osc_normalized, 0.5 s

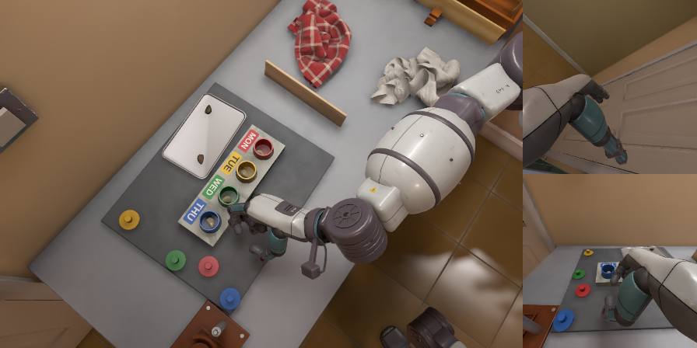R 644 199 64, 2 53 -85, 100 1 3, 14, tips 24 34 134, 26 82 136, 9 54 93. L 493 657 440, 91 36 -18, 40 -81 43, 119, tips 21 14 152, 30 -130 154, 6 -130 154. Base. Camera 551 271 870, 22 -22 -95, -62 -78 4

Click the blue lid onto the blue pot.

[-0.396, 0.451, -0.080, 0.021, 0.002, 0.246, 0.77, 0.000, 0.000, 0.000, 0.000, 0.000, 0.000, 0.000, 0.000, 0.000, 0.000, 0.000, 0.000, 0.000, 0.000, 0.000, -1.00, 0.000, 0.000, 0.000, 0.000, 0.000, 0.000, 0.000, 0.000, 0.000, 0.000, 0.000, 0.000]
